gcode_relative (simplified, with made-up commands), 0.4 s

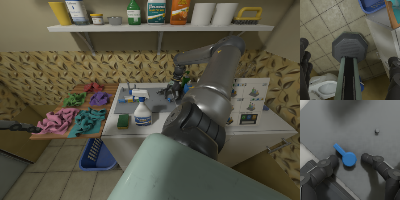R 254 -670 877, 8 34 -94, 99 -14 3, 38, tips 0 -29 144, 23 102 129, 0 27 146, -23 102 130. L 484 29 1132, 0 0 -100, 0 -100 0, 126, tips 0 76 145, 23 -74 147, 0 -74 147, -23 -74 147. Base. Head -61 42. Camera 94 -75 1408, 36 -64 -68, -87 -49 0

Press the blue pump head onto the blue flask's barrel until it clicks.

T1 G91 G1 X-0.8 Y-0.1 Z0.1 A0.0 B0.0 C0.0 S28.5
T1 M100 (thumb) 0.0 3.9 0.2
T1 M100 (middle) 0.0 -5.8 0.1
